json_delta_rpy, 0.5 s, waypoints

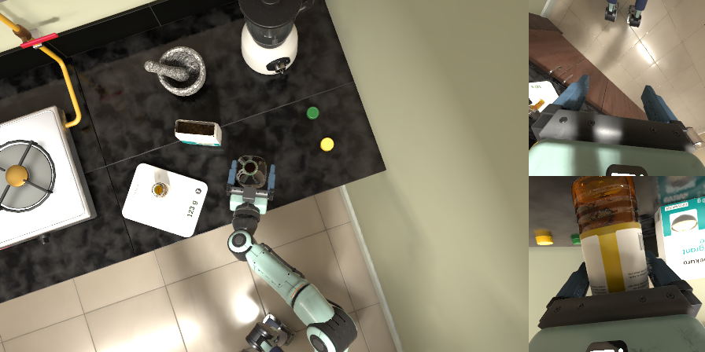R 437 -583 104, 43 -80 -41, 88 47 0, 94. L 297 -12 291, 0 0 -100, 0 100 0, 94. Camera 342 -505 1456, 4 -6 -100, -82 -57 0

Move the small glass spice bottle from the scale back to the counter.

{"right": {"position": {"x": -29.4, "y": 99.6, "z": 29.8}, "rotation": {"roll": 0.3, "pitch": 0.0, "yaw": 4.7}}, "left": {"position": {"x": -0.1, "y": 0.0, "z": 0.1}}}
